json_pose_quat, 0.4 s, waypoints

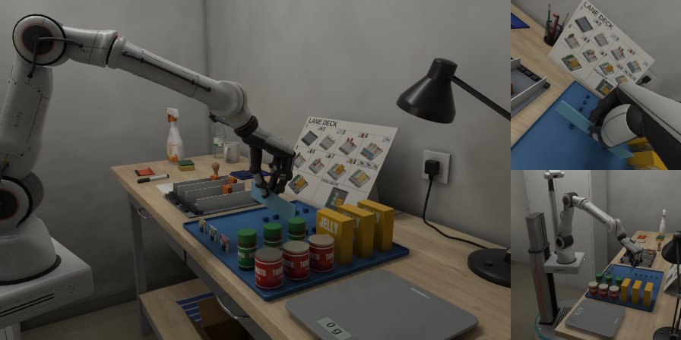R 623 -278 107, -1 0 -100, 97 -25 -1, 0, tips 21 56 176, 33 75 178, 8 74 178, -14 57 90, -30 56 81. Base. Camera -159 -1023 423, 68 69 -23, 71 -70 -2
{"arm": {"position": [0.623, -0.278, 0.107], "rotation": [0.003, -0.790, -0.613, 0.001], "gripper": 0.000, "thumb": [0.021, 0.056, 0.176], "index": [0.033, 0.075, 0.178], "middle": [0.008, 0.074, 0.178], "ring": [-0.014, 0.057, 0.090], "little": [-0.030, 0.056, 0.081]}, "base": [0.000, 0.000, 0.000]}

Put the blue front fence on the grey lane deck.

{"arm": {"position": [0.607, -0.189, 0.134], "rotation": [0.001, -0.792, -0.610, 0.003], "thumb": [0.023, 0.071, 0.171], "index": [0.031, 0.068, 0.175], "middle": [0.008, 0.067, 0.174], "ring": [-0.014, 0.058, 0.083], "little": [-0.029, 0.057, 0.075]}}
